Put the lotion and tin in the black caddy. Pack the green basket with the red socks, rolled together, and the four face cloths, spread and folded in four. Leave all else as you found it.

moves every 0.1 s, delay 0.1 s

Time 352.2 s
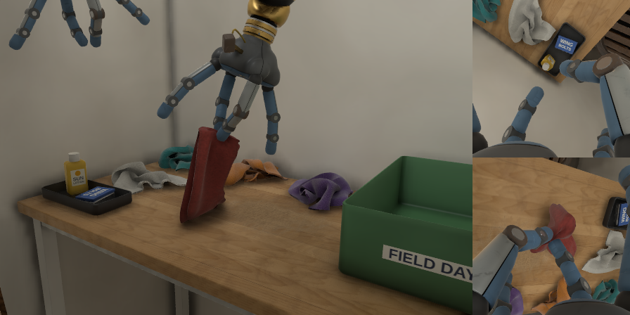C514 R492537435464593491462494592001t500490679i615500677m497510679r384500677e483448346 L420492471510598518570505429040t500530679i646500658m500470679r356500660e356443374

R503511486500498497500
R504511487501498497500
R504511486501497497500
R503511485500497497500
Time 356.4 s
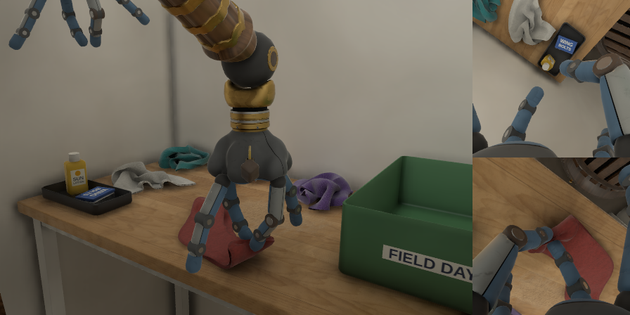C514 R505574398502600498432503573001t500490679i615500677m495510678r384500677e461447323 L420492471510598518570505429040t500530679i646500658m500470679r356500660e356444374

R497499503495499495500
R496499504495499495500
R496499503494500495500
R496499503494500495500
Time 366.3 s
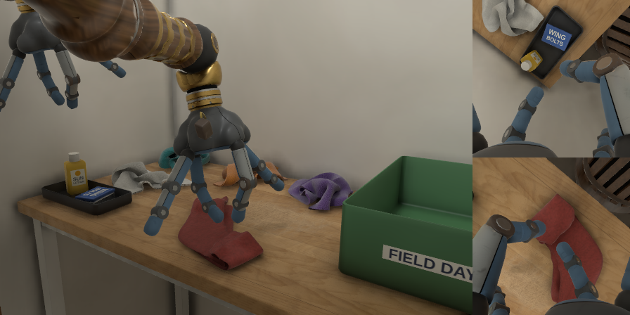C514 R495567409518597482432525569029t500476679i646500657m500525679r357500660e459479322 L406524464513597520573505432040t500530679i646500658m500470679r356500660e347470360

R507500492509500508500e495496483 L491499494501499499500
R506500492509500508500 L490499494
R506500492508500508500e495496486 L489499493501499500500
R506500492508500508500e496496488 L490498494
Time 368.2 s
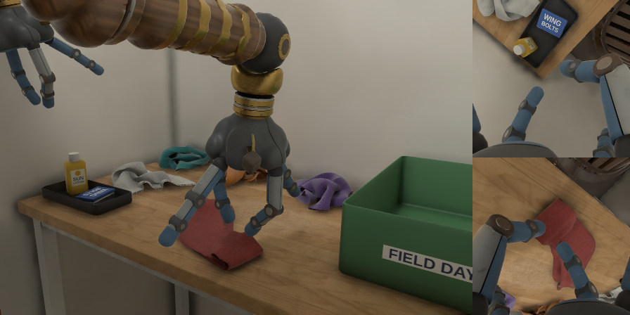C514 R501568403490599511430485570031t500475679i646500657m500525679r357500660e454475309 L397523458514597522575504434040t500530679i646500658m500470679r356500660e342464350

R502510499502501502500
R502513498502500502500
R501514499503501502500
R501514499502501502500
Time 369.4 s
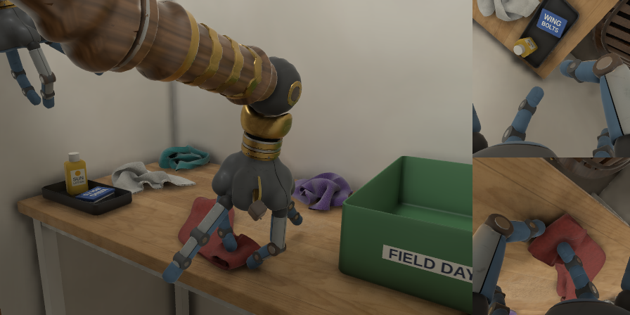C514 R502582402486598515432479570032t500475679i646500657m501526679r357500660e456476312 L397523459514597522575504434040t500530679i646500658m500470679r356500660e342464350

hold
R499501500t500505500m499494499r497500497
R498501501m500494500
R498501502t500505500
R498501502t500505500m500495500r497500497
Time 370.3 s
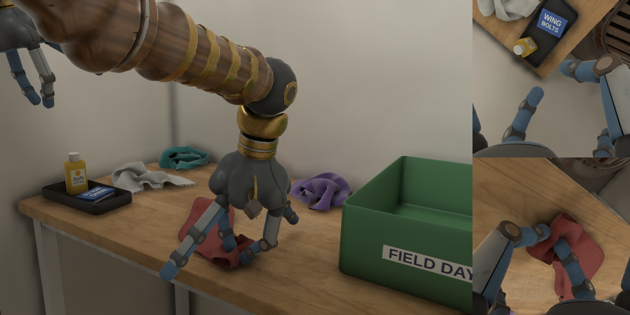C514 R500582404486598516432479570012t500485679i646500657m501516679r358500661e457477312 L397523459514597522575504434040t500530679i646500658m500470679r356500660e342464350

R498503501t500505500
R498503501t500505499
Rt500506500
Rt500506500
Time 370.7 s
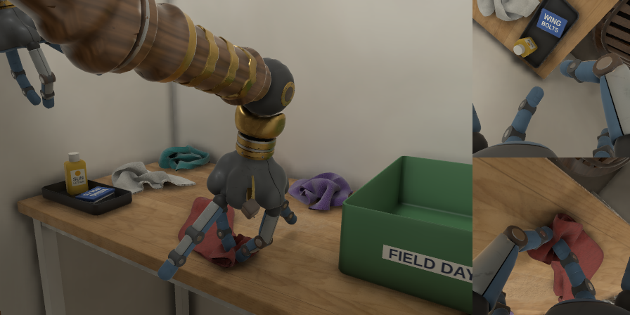C514 R500582405486598516432479570006t500490679i646500657m501515678r358500661e457477312 L397523458514597522575504434040t500530679i646500658m500470679r356500660e342464350

Rt500506500
Rt500507500m499501501
Rt500511493i497500502m499487494r498500498
Rt500519486i494500505m499475485r502500501
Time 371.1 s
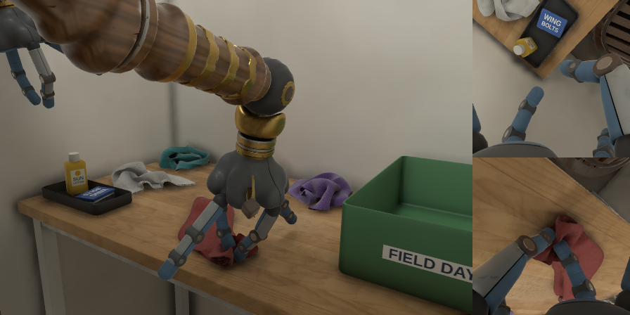C514 R500582405486598516432479570003t500495681i646500657m501518679r358500661e457477312 L397523458514597522575504434040t500530679i646500658m500470679r356500660e342464350

Rt500525480i492500506m499466477r505500504
Rt500525482i492500506r506500505
R499502499i492500506r505500503
R499501499i492500505m499469479r504500502
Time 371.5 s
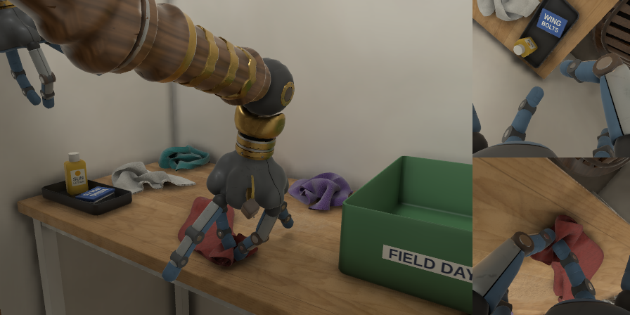C514 R499582405486598516432479570001t500495680i637500665m501515677r366500668e457477312 L397523459514597522575504434040t500530679i646500658m500470679r356500660e342464350

R499500500498501499500i492500505r504500502
R498499501497501498500i492500505r508500505
R498497501496502497500i492500505r508500505
R497496502496502496500i492500505r508500504
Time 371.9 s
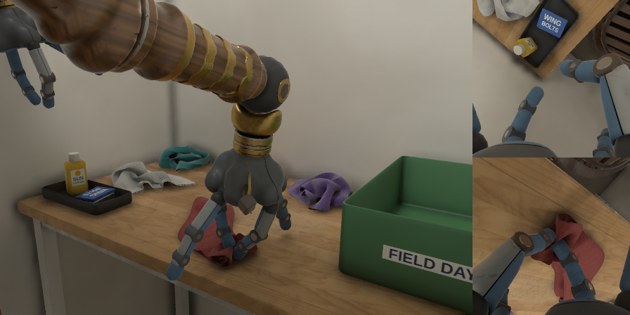C514 R499581405488598513433482572001t500495680i627500671m501515677r374500672e457477313 L397523459514597522575504434040t500530679i646500658m500470679r356500660e342464350

R497495503495502496500i492500504r504500502
R497494503495502496500i492500504r503500501
R498494503495502495500r504500502
R498495503495502495500
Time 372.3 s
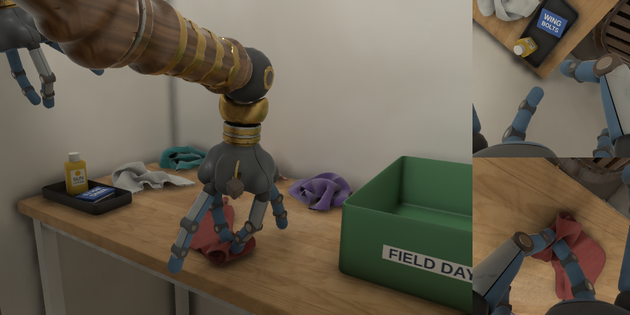C514 R498579406494600506435492575000t500494680i618500676m501514677r380500675e457477314 L397523459514597522575504434040t500530679i646500658m500470679r356500660e342464350

R498494503495502496500r504500501
R498494503495502496500
R497495503495502496500r501500500
R497495503495503496500
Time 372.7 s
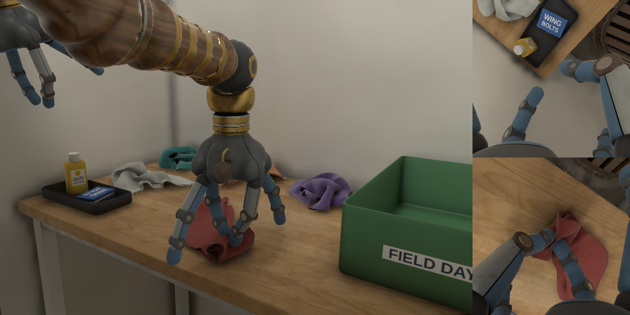C514 R497576408502600499437502577000t500494680i616500677m501514677r385500677e458478316 L397523459514597522575504434040t500530679i646500658m500470679r356500660e342464350

R496495504494503496500
R496496506494502496500
R496497506495502496500
R496496506495502497500
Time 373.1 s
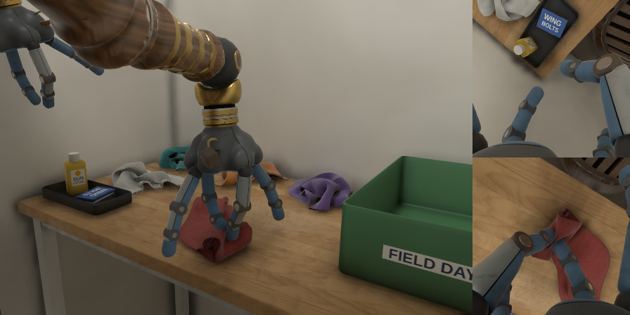C514 R496575410508599490440513579000t500494680i616500677m501514677r384500677e461479320 L397523459514597522575504434040t500530679i646500658m500470679r356500660e342464350

R495496505494502497500
R495496506494502496500
R496496506495502496500
R496496506495502497500
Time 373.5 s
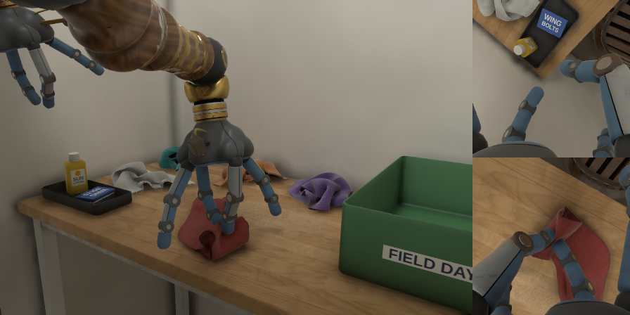C514 R494573412513597481444523580000t500494680i616500677m501514677r384500677e465481325 L397523459514597522575504434040t500530679i646500658m500470679r356500660e342464350

R496497505495502497500
R498497504496502498500
R498498502498501499500
R499499500499500499500
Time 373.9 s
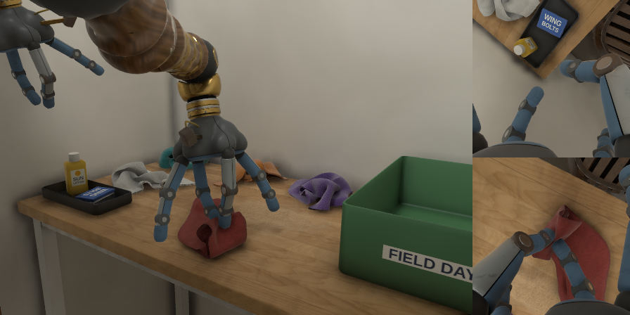C514 R493571415517595475448530580000t500494680i616500677m501514677r384500677e469482331 L397523459514597522575504434040t500530679i646500658m500470679r356500660e342464350

hold
hold
hold
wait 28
R500500500499501499500
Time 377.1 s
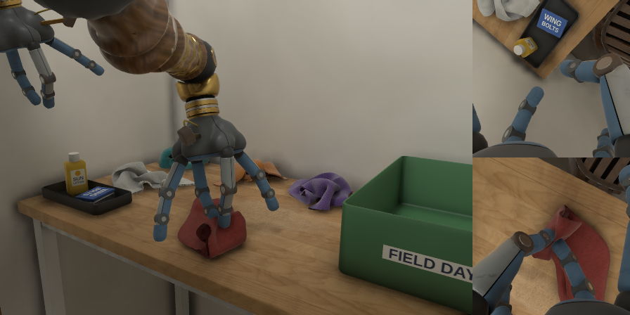C514 R492571414517595474448531579000t500494680i616500677m501514677r384500677e470482332 L397523459514597522575504434040t500530679i646500658m500470679r356500660e342464350

R499500501498501498500
R498501503496501498500
R498501503495502498500
R497501503495502497500
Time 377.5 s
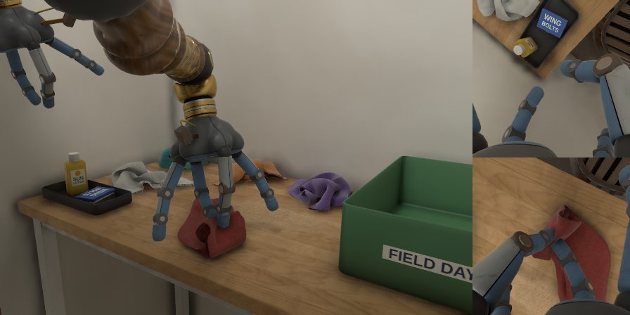C514 R492572415519594471450535579000t500494680i616500677m501513677r384500677e472482335 L397523459514597522575504434040t500530679i646500658m500470679r356500660e342464350

R497501503494502497500
R497502503494502497500
R498502503494502497500m499471480
R497501503494502497500
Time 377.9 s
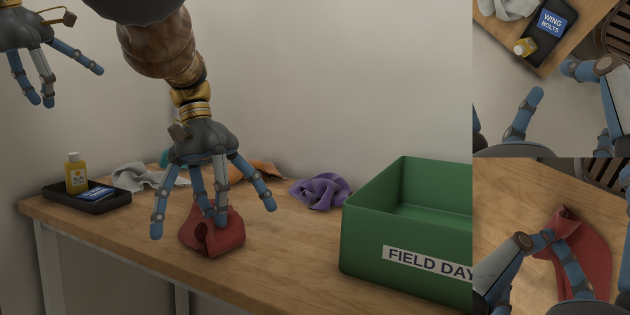C514 R491572417523590462454544577000t500494680i616500677m501513677r384500677e478482343 L397523459514597522575504434040t500530679i646500658m500470679r356500660e342464350

R497501504494502497500
R497502504494502497500
R498502503494503497500
R498503503494503497500
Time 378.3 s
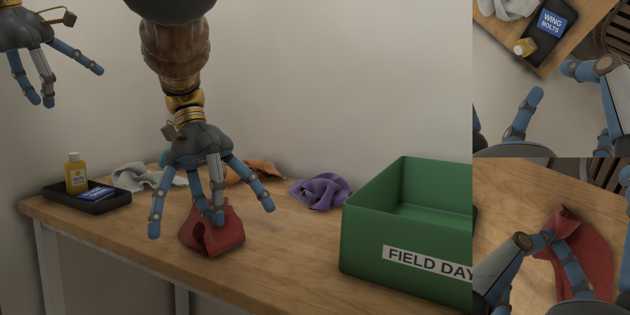C514 R490573418526585454458553574000t500494680i616500677m501513677r384500677e484481354 L397523459514597522575504434040t500530679i646500658m500470679r356500660e342464350

R498504504494503498500
R498505503494502498500
R498504503494502498500e510491531
R497504503495503498500
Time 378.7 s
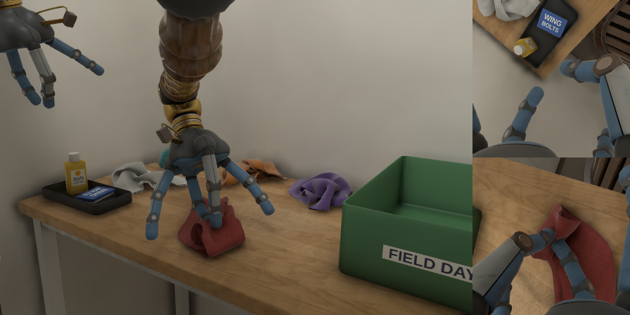C514 R489575420529577444465563569000t500494680i616500677m501513676r385500677e489478366 L397523459514597522575504434040t500530679i646500658m500470679r356500660e342464350

R499503503496503498500
R498502502496502499500
R499501502
R499501500499501500500
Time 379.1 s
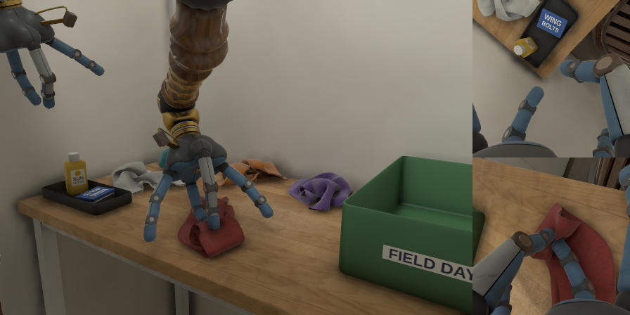C514 R488576421530571437470570565000t500494680i616500677m501513676r385500677e490474378 L397523459514597522575504434040t500530679i646500658m500470679r356500660e342464350

R500500498
hold
hold
hold
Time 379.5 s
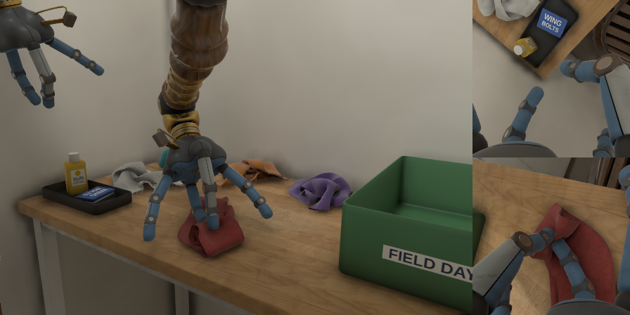C514 R488577421530571436471571564000t500494680i616500677m502513676r385500677e490474380 L397523459514597522575504434040t500530679i646500658m500470679r356500660e342464350

R500500500t500525482
Rt500517488i508500496m498479487r492500496
R500499500t500501495i517500491m498494497r483500491
R499499500t500490498i522500487m499505502r477500486
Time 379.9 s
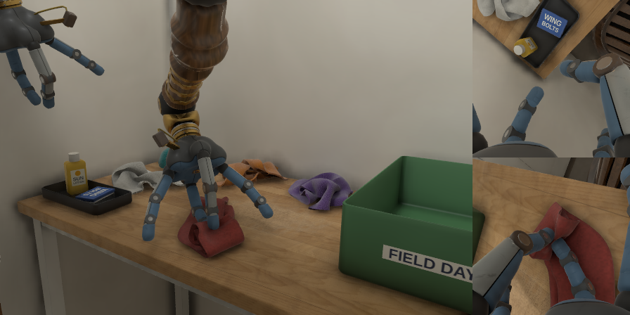C514 R487577422529571436470571564000t500492680i620500675m501512676r380500675e490473380 L397523459514597522575504434040t500530679i646500658m500470679r356500660e342464350

R499499501t500489499i519500487m499507503r483500489
Rt500490500i514500489m499509503r487500490
R500500500t500495501i509500493m499504502r491500493
Rt500500501
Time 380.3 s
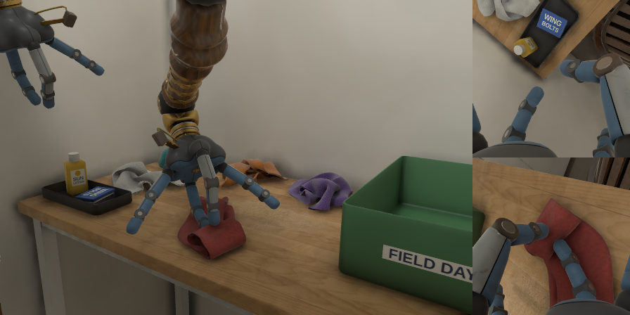C514 R487577422530571436470571564019t500480678i643500660m500519679r358500661e490473381 L397523459514597522575504434040t500530679i646500658m500470679r356500660e342464350

Rt500501500
hold
hold
R500499499i502500498
R499496501502500501500t500494500m500505499
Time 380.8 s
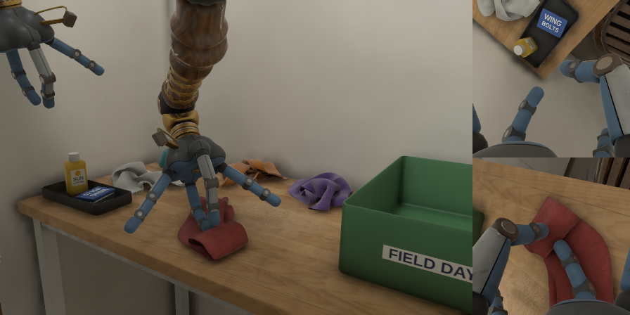C514 R487577422529571436470571564019t500481679i644500659m500519679r354500657e490473382 L397523459514597522575504434040t500530679i646500658m500470679r356500660e342464350

R498491504503500501500
R497487505504500502500
R497484506506500503500
R499486502508500503500
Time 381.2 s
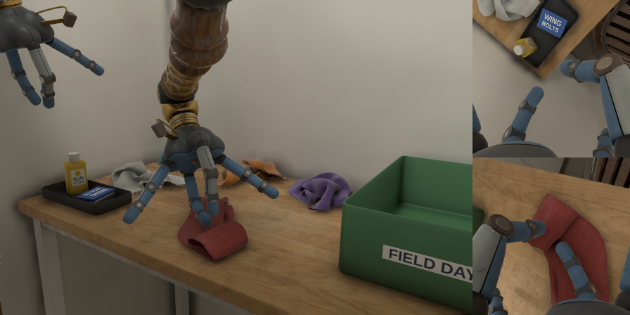C514 R486573425527575440469566568029t500475678i644500659m500524678r354500657e490475378 L397523459514597522575504434040t500530679i646500658m500470679r356500660e342464350

R501490498509500504500
R502492494510500504500
R503493492511500504500
R503494492511499504500
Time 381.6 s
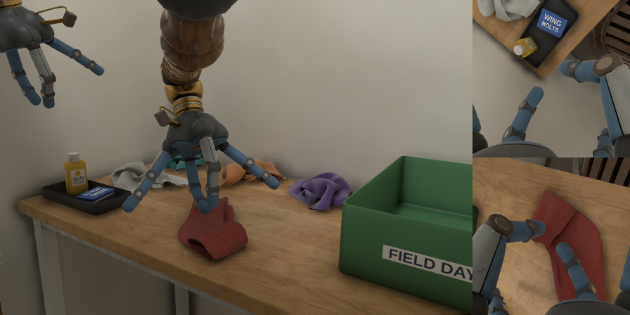C514 R486568425522585452465553577030t500475678i644500659m500524678r354500657e489479363 L397523459514597522575504434040t500530679i646500658m500470679r356500660e342464350

R503494492511499504500
R503495491510500504500
R504497490510500504500
R505499490511500504500
